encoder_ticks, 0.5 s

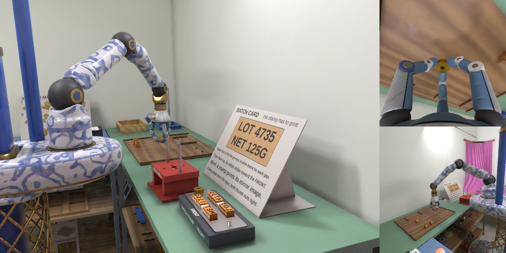R joints -39 53 5 80 -5 47 -47, 467 373 69, 0 1 -100, -5 100 1, 22, tips 0 -19 144, 15 9 144, -18 10 145. Torso joints 579. Base. Camera 95 -1138 422, 32 93 -18, 94 -33 -3
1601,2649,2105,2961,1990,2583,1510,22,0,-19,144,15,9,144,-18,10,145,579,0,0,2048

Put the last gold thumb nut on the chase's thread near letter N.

1601,2649,2105,2961,1989,2583,1510,7,0,-8,139,-2,1,135,0,0,136,579,0,-10,2048
